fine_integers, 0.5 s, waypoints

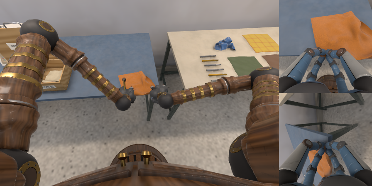R 572 -164 24, 67 -1 -74, -52 71 -47, 9, tips 0 -16 177, 12 0 177, 1 12 177, -13 -1 177. L 573 57 23, 66 -1 -75, 52 -71 47, 8, tips 0 12 178, 12 1 177, 0 -15 178, -15 0 178. Base. Camera 105 -6 793, 51 -3 -86, -7 -100 0
57162,-16437,2410,-9246,22624,-3664,885,0,-1610,17683,1212,27,17658,94,1235,17663,-1320,-87,17669,57341,5677,2306,25047,10232,9442,768,0,1200,17775,1244,105,17737,-48,-1528,17788,-1540,-1,17769,0,0,0

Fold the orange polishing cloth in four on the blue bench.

57246,-16475,2837,-9277,22590,-3605,0,0,37,16696,-1172,6,16012,-38,-1169,16013,1150,-36,16031,57536,5680,2760,25018,10211,9507,0,0,-568,16625,-1266,-16,16009,3,1160,15981,1165,27,16026,-15,-2,-2
